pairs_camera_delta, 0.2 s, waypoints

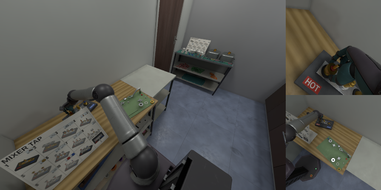R -599 153 823, -4 77 63, -98 -16 14, 16, tips 7 25 125, 22 67 125, 6 45 69, -10 41 62, -21 40 56. Base. Camera 756, 0 -73 -68

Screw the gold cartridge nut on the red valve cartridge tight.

position x=+0 y=+0 z=-1 rotation rx=+0.0 ry=+0.1 rz=+0.0 grip=-14 thumb thumb_x=+12 thumb_y=+13 thumb_z=-3 index index_x=-5 index_y=-12 index_z=-3 middle middle_x=+0 middle_y=+0 middle_z=+0 ring ring_x=+0 ring_y=+0 ring_z=-1 little little_x=+0 little_y=+0 little_z=+0 | base forward=+0 left=+0 turn_left=+0.0
